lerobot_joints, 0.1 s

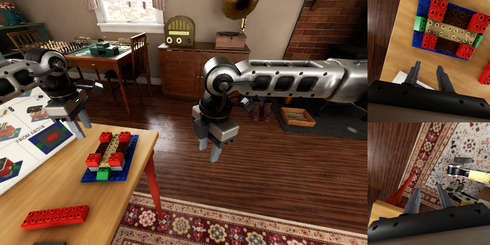R joints 96 49 -92 120 -85 90 -33, 370 -165 89, 0 0 -100, -97 -25 0, 38. L joints 88 27 -81 64 -95 96 -65, 565 181 87, 0 0 -100, -98 22 0, 38. Torso joints 298. Base. Camera 123 -24 404, 76 -22 -62, -28 -96 0
{"right_j1.pos": 95.9, "right_j2.pos": 48.8, "right_j3.pos": -91.5, "right_j4.pos": 120.4, "right_j5.pos": -85.0, "right_j6.pos": 90.3, "right_j7.pos": -32.9, "right_grip.pos": 35, "left_j1.pos": 88.1, "left_j2.pos": 26.9, "left_j3.pos": -81.3, "left_j4.pos": 64.5, "left_j5.pos": -94.8, "left_j6.pos": 96.2, "left_j7.pos": -65.4, "left_grip.pos": 35, "t1.pos": 298.2, "forward.pos": 0.0, "left.pos": 0.0, "turn_left.pos": 0.0}

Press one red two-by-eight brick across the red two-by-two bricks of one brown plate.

{"right_j1.pos": 95.9, "right_j2.pos": 48.8, "right_j3.pos": -91.6, "right_j4.pos": 120.4, "right_j5.pos": -85.0, "right_j6.pos": 90.3, "right_j7.pos": -32.9, "right_grip.pos": 35, "left_j1.pos": 86.1, "left_j2.pos": 37.7, "left_j3.pos": -80.5, "left_j4.pos": 83.4, "left_j5.pos": -93.8, "left_j6.pos": 96.6, "left_j7.pos": -56.6, "left_grip.pos": 35, "t1.pos": 298.2, "forward.pos": 0.1, "left.pos": 0.0, "turn_left.pos": 0.0}
